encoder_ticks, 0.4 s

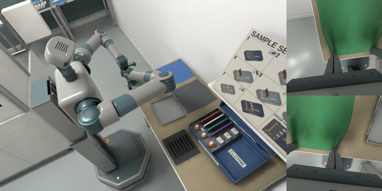R joints 86 -3 -111 114 78 -73 120, 368 112 14, 0 0 -100, 0 -100 0, 2. L joints 72 61 -100 141 64 -81 84, 367 278 14, 1 0 -100, 1 -100 0, 2. Torso joints 702. Base. Camera 239 -775 1078, 13 63 -77, 90 -40 -18
3029,2009,791,3342,2933,1213,3409,2,2873,2744,905,3655,2773,1125,2999,2,702,0,0,2048

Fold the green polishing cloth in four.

3059,2029,827,3331,2986,1203,3360,2,2921,2739,937,3640,2859,1101,2974,1,703,0,0,2048
